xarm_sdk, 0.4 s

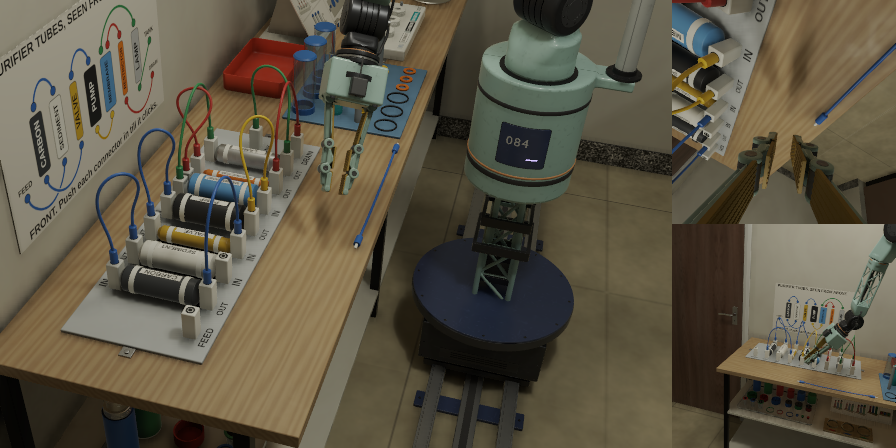R 671 -354 133, 62 3 -79, -33 92 -22, 24. Base. Camera 2062 -25 1075, -79 -18 -59, -26 96 5
arm.set_servo_cartesian([670.7, -353.9, 132.6, -164.2, 35.1, -150.7])
arm.set_gripper_position(115)
base.move(0.0, 0.0, 0.0)

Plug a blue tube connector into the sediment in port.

arm.set_servo_cartesian([671.9, -311.3, 97.8, -172.9, 53.9, -168.6])
base.move(0.2, 0.0, 0.0)
